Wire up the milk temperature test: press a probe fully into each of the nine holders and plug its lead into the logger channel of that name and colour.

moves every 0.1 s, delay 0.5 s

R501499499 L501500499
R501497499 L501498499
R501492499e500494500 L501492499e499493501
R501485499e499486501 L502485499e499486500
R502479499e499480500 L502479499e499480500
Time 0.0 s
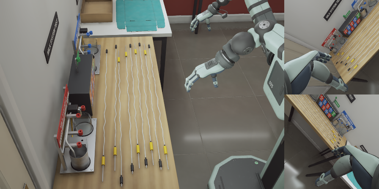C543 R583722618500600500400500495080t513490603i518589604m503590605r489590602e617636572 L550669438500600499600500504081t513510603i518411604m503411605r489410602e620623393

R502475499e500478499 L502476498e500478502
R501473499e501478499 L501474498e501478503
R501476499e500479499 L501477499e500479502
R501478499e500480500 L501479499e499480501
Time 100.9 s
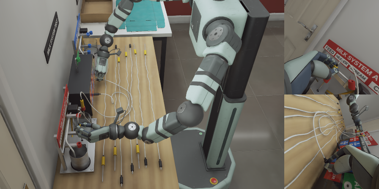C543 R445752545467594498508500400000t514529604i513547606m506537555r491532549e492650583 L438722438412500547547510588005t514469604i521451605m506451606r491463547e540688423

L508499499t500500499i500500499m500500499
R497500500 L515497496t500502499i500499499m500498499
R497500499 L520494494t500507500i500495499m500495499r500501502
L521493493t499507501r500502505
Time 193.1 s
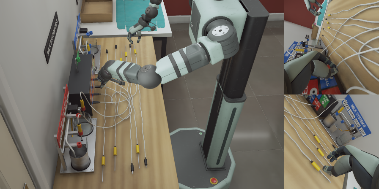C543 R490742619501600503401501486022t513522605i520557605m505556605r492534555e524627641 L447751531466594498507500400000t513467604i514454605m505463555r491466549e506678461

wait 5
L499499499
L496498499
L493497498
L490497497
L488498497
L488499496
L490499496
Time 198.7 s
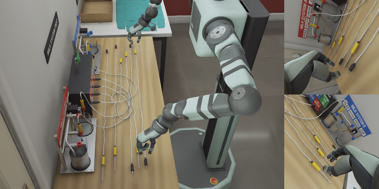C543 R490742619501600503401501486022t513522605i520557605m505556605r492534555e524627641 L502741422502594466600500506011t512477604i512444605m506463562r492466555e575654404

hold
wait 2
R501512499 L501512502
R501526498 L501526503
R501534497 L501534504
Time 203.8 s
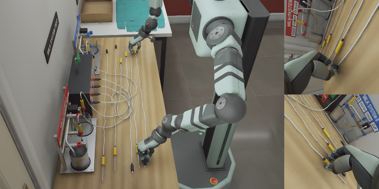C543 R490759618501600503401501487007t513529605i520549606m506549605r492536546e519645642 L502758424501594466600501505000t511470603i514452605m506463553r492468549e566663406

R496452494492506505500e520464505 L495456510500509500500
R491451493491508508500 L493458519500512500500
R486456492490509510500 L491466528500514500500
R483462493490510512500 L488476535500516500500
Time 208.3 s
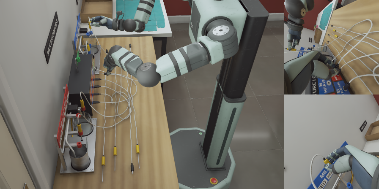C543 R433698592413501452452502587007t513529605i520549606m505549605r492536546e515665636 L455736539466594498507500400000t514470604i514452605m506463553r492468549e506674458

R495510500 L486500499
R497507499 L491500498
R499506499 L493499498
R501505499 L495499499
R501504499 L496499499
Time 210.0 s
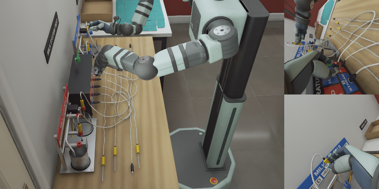C543 R429705593413504452452500588008t514529605i520549606m505549605r492536546e513667633 L444737538466594496510500401000t518469603i515451606m506463553r492468549e503671466

R503496498 L499500500r499500501
hold
L500500500i502512496
Lr500500501
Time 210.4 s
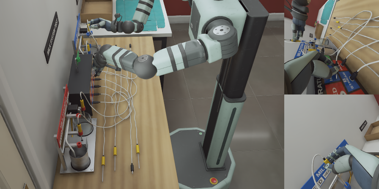C543 R431701593413505452452501588008t513529605i520549606m505549605r492536546e514665635 L442736538466594496510500401000t521466603i513450606m506463553r492468549e503670466

Lt494489495i501510497
hold
hold
hold
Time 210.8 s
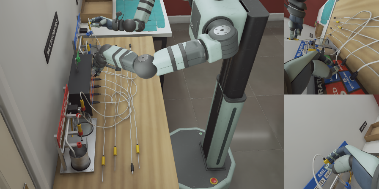C543 R433699593413505452452501587008t513529605i520549606m505549605r492536546e514664636 L442736538466594496510500401000t521466602i513449606m506463553r491468549e503670467

hold
R497505500500500502500
R493510501501500503500
R492511501
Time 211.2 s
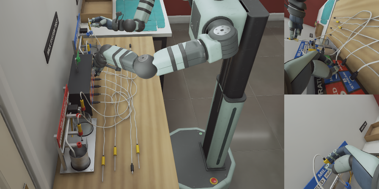C543 R433699593413505452452501587008t513529605i520549606m505549605r492536546e514664636 L442737538466594496511500401000t521465602i513449606m506463553r491469550e503670467

R494508500500500501500
R497506500
R498506500
R499505499
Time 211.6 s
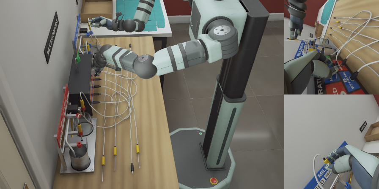C543 R432700593413504452452500588008t513529605i520549606m505549605r492536546e514665635 L442737538466594496511500401000t521465602i513448606m506463553r491469550e503671467

R501504499
hold
hold
Rt501517494m500493497
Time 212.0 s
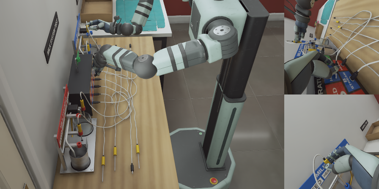C543 R429704594412502452452499588008t513529605i520549606m505549605r492536546e513668633 L442737538466594496510500401000t521465602i513448606m506463553r491469550e503671467

hold
R501500499
R501506499
R502513498
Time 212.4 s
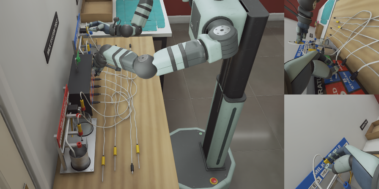C543 R429706594412502452452499588008t513529605i520549606m505549605r492536546e512669632 L442737538466594496510500401000t521465602i513448606m506463553r491469550e503671467

R503516498
R503515499
R502511499
R502507498
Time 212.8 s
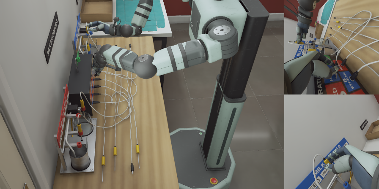C543 R429707594412502452452499588008t513529605i520549606m505549605r492536546e512669632 L442737538466594496510500401000t521465602i513448606m506463553r491469550e503671467

hold
R501502500
hold
hold
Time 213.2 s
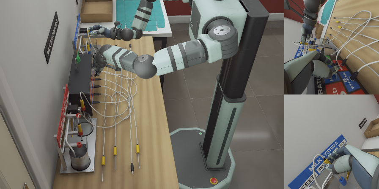C543 R429713594412502452452499588008t513529605i520549606m506549605r492536546e512673629 L442737538466594496510500401000t521465602i513448606m506463553r491469550e503671467

Rt501513496i499494498m499494497
R501499499t500504499i500498499m500498499
Rt500499500i500501500m500501500
hold
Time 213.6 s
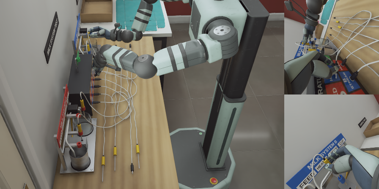C543 R429714593412502452452499588008t513529605i520549606m506549605r492536546e511674628 L442737538466594496510500401000t521465602i513448606m506463553r491469550e503671467

Rt500499500i500501500m500501500
R501498499i500501500m500501500
R501497499t500497500i500503500m500503500
R501496499t500495500i500505500m500505500r500499503
R500496499t500497500i500504500m500504500r500498505
R500496499m500502500r500498507
hold
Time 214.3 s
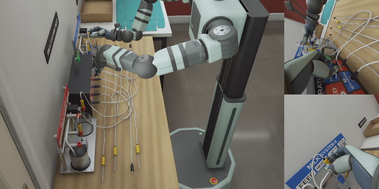C543 R429715594412502452452499588012t513527605i520551606m506551605r492536546e511674629 L442737538466594496510500401000t521465602i513448606m506463553r491469550e503671467

Rr500500504
hold
hold
Rt500506500i499495500m500496500r500500501
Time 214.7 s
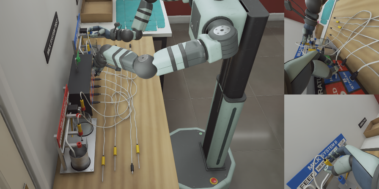C543 R429713594412502452452499588020t513523605i520555606m506555605r492534550e511673629 L442737538466594496510500401000t521465602i513448606m506463553r491469550e503671467

Rt500507500i499493500m500495500
Rt500507500m500495500
Rt500507499i500493499m500494499
Rt500502499i500498499m500494500
Rt501512496i499493498m499496498
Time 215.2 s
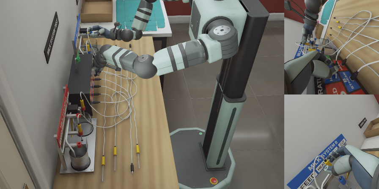C543 R429713594412502452452499588020t513523605i520556606m506555605r492534555e511673629 L442737538466594496510500401000t521465602i513448606m506463553r491469550e503671467

Rt503530486i497486494m499489493r500500498
Rt506543474i496479490m498482488
Rt507544470i495477488m498480487r500500497
Ri496476488
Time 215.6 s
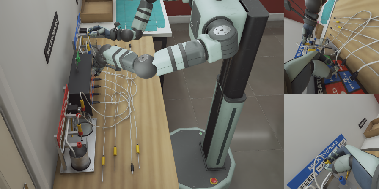C543 R429713594412502452452499588010t513528606i520550606m506551606r492534555e511673629 L442737538466594496510500401000t521465602i513448606m506463553r491469550e503671467

Rt507542471i495476487r500500498
Rt507539474i495478488m498480488r500500498
Rt506533481i496481491m498484491r500500498
R501501499r500500498
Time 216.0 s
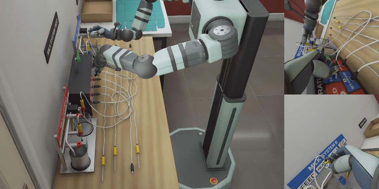C543 R429713593412502452452499588007t513530605i520549606m506549605r492534554e511673629 L442737538466594496510500401000t521465602i513448606m506463553r491469550e503671467

R502502499t507537478i496479490m498482490r500500498
R502503499t504532483i497482492m497485492r500500498
R502505499t504535481i497481491m496484491r500501498
R502508499t505538477i495479490m497482490
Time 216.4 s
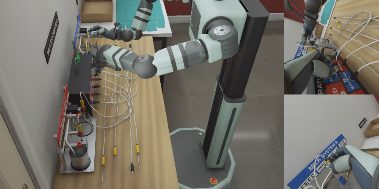C543 R429713593412502452452499588005t512531604i520549606m506550605r492534552e511673629 L442737538466594496510500401000t521465602i513448606m506463553r491469550e503671467

R501512499t506541473i493477488m496480488
R502515499t506542471i494476487m496479487r500501499
R502516499 Li502511497r501500499
R502514499 Lr501500498
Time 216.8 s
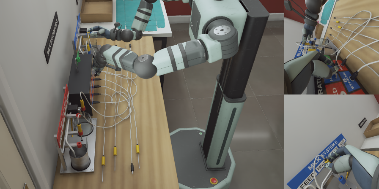C543 R429714593412502452452499588006t514530605i521549606m507549605r492534549e511673629 L442737538466594496510500401000t521465602i513448606m506463553r491469550e503670467

R502513499
R502512499 Lr501499498
R503512499 Lr501499499
R503510499 Lr500499501
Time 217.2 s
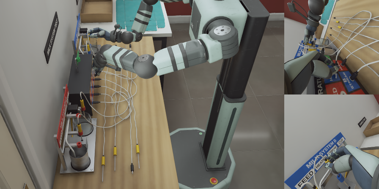C543 R429717593412501452452498588006t513531604i521549606m505550605r492535548e511676627 L442737538466594496510500401000t521465602i513448606m506463553r491468550e503671467

hold
hold
hold
Rt506541472i495475487
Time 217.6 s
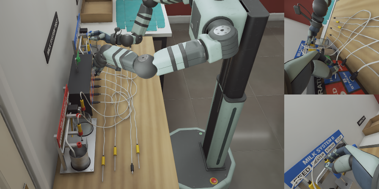C543 R429721593412501452452498588006t514531604i520550606m506549605r492536547e511679625 L442737538466594496510500401000t521465602i513448607m506463553r492468548e503671467

hold
R502504499 L501500500
R502505499 L504500500
R502505499 L507500500
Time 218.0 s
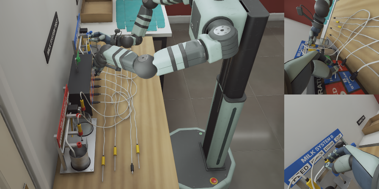C543 R429723593412501452452498588006t514531604i520550606m506550605r492536547e511680624 L442737538466594496510500401000t521465602i513448607m506463553r492467549e503671467

L510499500r499501500e502504495
R502505499 L513500500e502505494
L515500501t500490496e503504492
L515500501t500495497e503504493
L513500500e503505494
Le501501497
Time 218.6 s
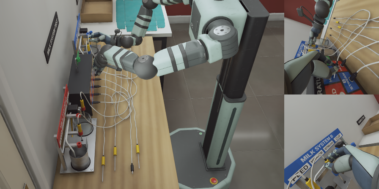C543 R429723593412501452452498588006t514531604i520549606m506549605r492536547e511680624 L443737538466594496511500401000t519464602i513448607m506463553r492467549e503671466

Lt499495498
hold
hold
R501500500500500500500t504541472
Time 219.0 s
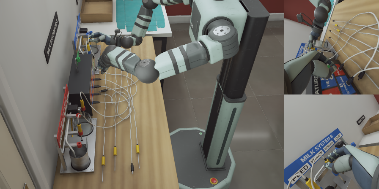C543 R429723593412501452452498588006t514531604i520549606m506549605r492536547e511680624 L449737538466594496510500401000t516459600i514453605m506463553r491468549e504673462

hold
hold
R501501499
hold
Rt503529485i496483492m498486492 L503501498t497513505i499496500m500500507r501499505
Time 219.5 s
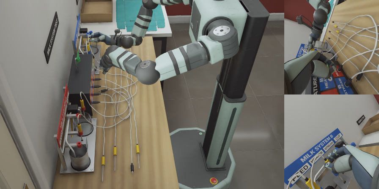C543 R429723593412501452452498588006t514531604i520549606m506549605r492536547e511680624 L450737538466594496510500401000t515459600i514453605m506463553r491468549e505673461

R501500499t501507498i499496499m500496499 L509506496500501500500t497514505i499495500
R501499499t500499500i501500500m501500500 L516511492
Ri501501500m503501500 L522516489500502500500r500498503
R503498499t500500499 L524519488500502500500t500502500m500500502
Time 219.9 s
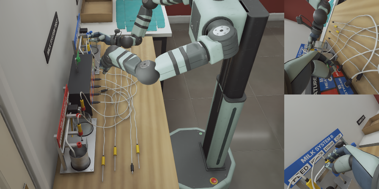C543 R429723593412500452452498588006t513531604i521549606m506550605r492536547e511680624 L450737538466594496510500401000t515459600i514453605m506463553r491468549e505673461

R506497500i500501500m500501500 L520522491500502500500
R510496503t500498499i500504499m500504499 L512523495e508516497
R516495506t500493500i500507499m500507499r500499503 L506523497m500500501
R521493507t500493500i499505499r500498505e508500510 L503521498
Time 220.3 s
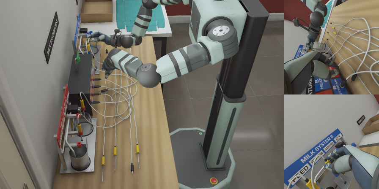C543 R429723593412501452452498588009t513528605i521550606m506550606r492536547e511680624 L455740536466594496509500400003t513472604i513449605m506463560r492467554e506674458

R522493506t500496500m499503500r500498505e511501512 L501516499
R519495505t500499500m499499500r500499505e513504512 L501512498
R511497503i500499500r500500504 L501508498
R504498500 L501505499
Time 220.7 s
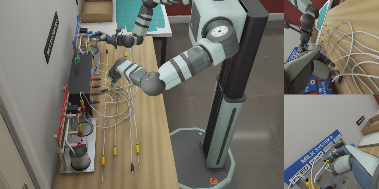C543 R431722594412501452452499588013t513528604i521553606m506553605r492536547e511679625 L462750533466594497507499400005t513473604i513448605m506463562r492466555e510680453

hold
hold
L501499499
hold
